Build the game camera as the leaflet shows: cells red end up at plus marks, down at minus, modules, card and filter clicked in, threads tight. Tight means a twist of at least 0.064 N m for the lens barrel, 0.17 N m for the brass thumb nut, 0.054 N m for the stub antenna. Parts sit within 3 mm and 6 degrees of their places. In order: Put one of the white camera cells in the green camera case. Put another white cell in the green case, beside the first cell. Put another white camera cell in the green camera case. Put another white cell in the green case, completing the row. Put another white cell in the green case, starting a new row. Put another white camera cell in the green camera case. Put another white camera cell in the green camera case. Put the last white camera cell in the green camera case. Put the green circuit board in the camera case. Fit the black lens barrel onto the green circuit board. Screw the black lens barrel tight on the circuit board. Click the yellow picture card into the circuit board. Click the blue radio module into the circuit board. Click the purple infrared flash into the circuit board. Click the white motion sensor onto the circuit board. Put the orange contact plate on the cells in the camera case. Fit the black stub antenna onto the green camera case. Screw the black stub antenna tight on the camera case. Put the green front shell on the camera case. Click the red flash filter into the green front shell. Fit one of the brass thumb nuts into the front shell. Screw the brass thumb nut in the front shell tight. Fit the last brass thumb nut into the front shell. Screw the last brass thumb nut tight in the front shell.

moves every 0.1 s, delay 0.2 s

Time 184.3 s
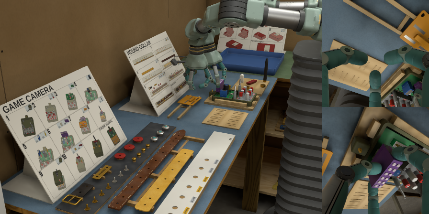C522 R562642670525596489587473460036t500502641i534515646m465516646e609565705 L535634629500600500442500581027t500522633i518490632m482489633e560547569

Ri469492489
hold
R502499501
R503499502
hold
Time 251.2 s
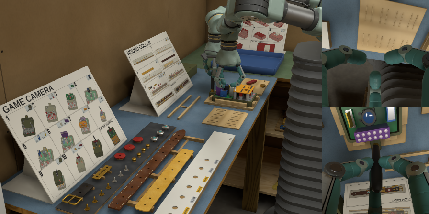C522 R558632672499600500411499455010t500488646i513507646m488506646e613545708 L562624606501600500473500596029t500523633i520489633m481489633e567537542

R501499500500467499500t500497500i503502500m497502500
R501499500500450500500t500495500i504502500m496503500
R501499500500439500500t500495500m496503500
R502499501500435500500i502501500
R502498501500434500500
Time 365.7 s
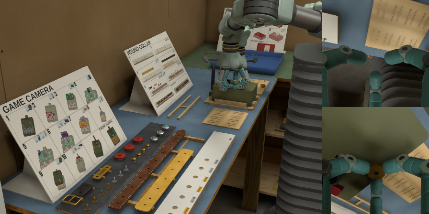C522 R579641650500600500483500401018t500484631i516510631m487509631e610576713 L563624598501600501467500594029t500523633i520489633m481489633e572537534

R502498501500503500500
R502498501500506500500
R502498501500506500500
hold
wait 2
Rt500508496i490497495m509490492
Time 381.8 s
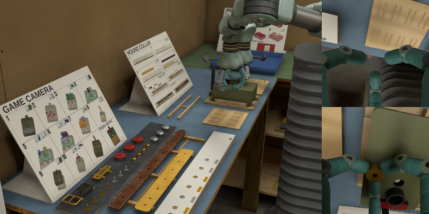C522 R589641670499600501431500428019t500482632i515508631m484508631e623579731 L563624598501600500467500594029t500523633i520489633m481489633e572537534

R502499500500498501500t500499500i500500499m499500500
R502499500500494500500t500498500i501501500m499501500
R501498500499488500500t500498500i502501500m499501500
R501497500499472500500
R501496501500453500500
R501496501500438500500
R502496500500432500500
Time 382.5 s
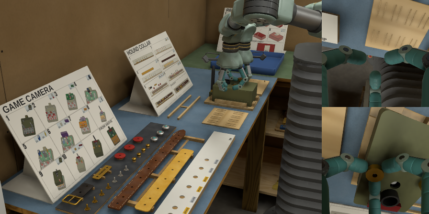C522 R589641670499600500448499414024t500480632i517509631m482509632e623578731 L563624598501600500467500594029t500523633i520489633m481489633e572537534

R502497500500431500500
R502498500500431500500
R501498500500431500500i500501500
R501498500500431500500
R501498500500431500500
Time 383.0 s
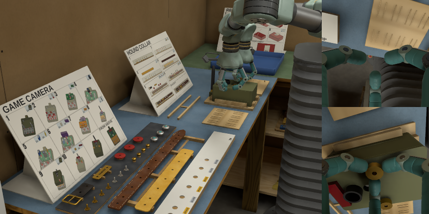C522 R589640670500600500546500411024t500480632i517509631m482509632e622569731 L563624598501600500467500594029t500523633i520489633m481489633e572537534

R501499501500431500500e495479493
R501499500500431500500
R501499500500431501500
R501498500500431501500
R502499501500431500500
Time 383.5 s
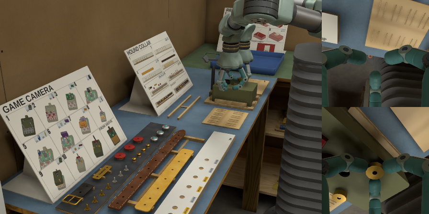C522 R589640670500600500599500486024t500480632i517510631m482509632e621559729 L563624598501600500467500594029t500523633i520489633m481489633e572537534

R501498501500431500500
R501499500500431500500t500499500i501500500m500501500
R501499500500431500500i501500501
R502499500500431500500
R502498500500431500500t500500501m499500501
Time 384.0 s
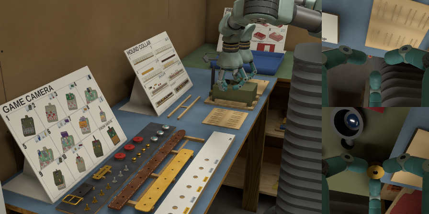C522 R589640670500600500552500585025t500479632i518510632m482510632e619552727 L563624598501600500467500594029t500523633i520489633m481489633e572537534

R502498500500430500500m499500501
R501499500500430500500
R501499500500431500500
R501499501500431500500
R501499500500431500500e498488493
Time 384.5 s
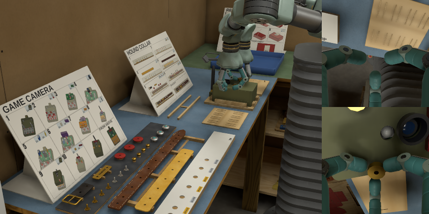C522 R589640670500600501451499587026t500479633i518510632m481510633e618546723 L563624598501600500467500594029t500523633i520489633m481489633e572537534

R501499500500431500500i500501500
R502499500500431500500m500501500
R502498501500431500500
R502499501500431500500t500502500i499499500m502500500
R501499500500444500500t500505500i496497500m504497500
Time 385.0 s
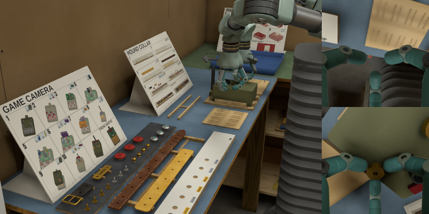C522 R589640670500600501401500511026t500479633i518511632m481510633e617541720 L563624598501600500467500594029t500523633i520489633m481489633e572537534

R501499500500463500500m504497500
R501499500500482500500t500504500i496498500m500500499
Rt500500499i499499499m502499498
Rt500503497i495496496m507497496
Rt500506496i492494494m511495494
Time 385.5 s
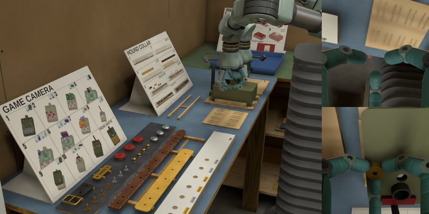C522 R589640670500600500420500440021t500482633i516510633m483509633e617538719 L563624598501600500467500594029t500523633i520489633m481489633e572537534

Ri493495495m509495495
Ri493496495
R502498500500513501500i492496495
R502499500500530501500m508495495
R502499500500545500500t500506496i492495495
R502500501499552500500
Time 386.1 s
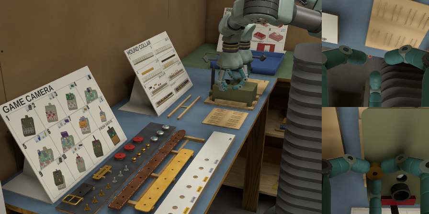C522 R589640670499600500418500442019t500483632i515509632m484509632e617539719 L563624598501600500467500594029t500523633i520489633m481489633e572537534

R502500501500554500500i491495494m509494494
R502500501500554500500t500506496m509493494
R502500500500554500500t500507496i489494493m510492494
R502500501499553500500m510492493
R502500501500553501500
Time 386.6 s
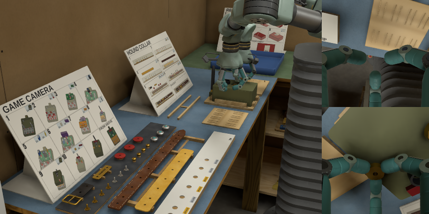C522 R589640670500600501401499513019t500483632i515508632m485510632e617542721 L563624598501600501467500594029t500523633i520489633m481489633e572537534

R502500501500554500500
R502500500500554500500
R502500500500554500500
R503500500500553500500
R503500500500554501500
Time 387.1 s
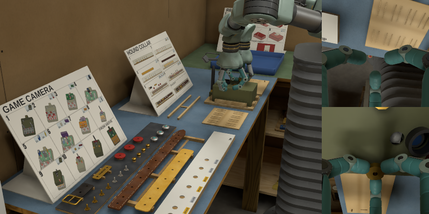C522 R589640670500600501436499576018t500483632i515508632m485509632e618546723 L563624598501600501467500594029t500523633i520489633m481489633e572537534

R503500500500554501500
R503500500500554500500
R502500500499553500500m508492494
R502500500499553500500
R502500500500553500500
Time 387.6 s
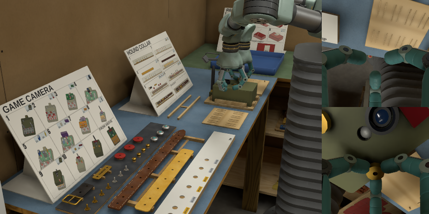C522 R589640670500600501520499598018t500483632i515508632m486509632e619551726 L563624598501600500467500594029t500523633i520489633m481489633e572537534

R502500499500554500500
R502500500500554500500
R502500499500554500500
R502500500500553500500
R502500499500553500500
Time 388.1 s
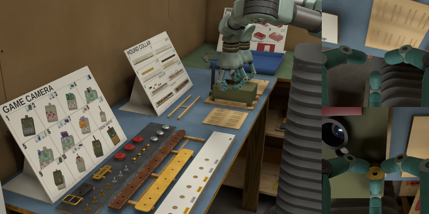C522 R589640670500600500581500559018t500483632i515508632m485509632e620557728 L563624598501600500467500594029t500523633i520489633m481489633e572537534

R502500500500553500500
R502500499500554500500
R502500500500554500500
R501500500500554500500
R501500500500553500500
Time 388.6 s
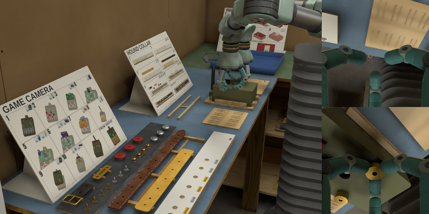C522 R589640670500600500598500482018t500483632i515508632m485508632e621564730 L563624598501600500467500594029t500523633i520489633m481489633e572537534

R501499500500553500500
R501500500500554500500
R501500500500554500500
R501500500500554500500
R501500500500553500500
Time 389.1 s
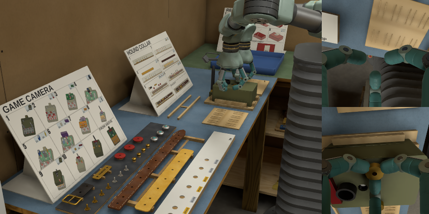C522 R589640670500600500546500411018t500483632i515508632m485508632e623571731 L563624598501600501467500594029t500523633i520489633m481489633e572537534

R501500501500553500500
R501500501500554500500
R502500501500554500500t500508495m508492494
R502499501500546501500
R502499501500528501500
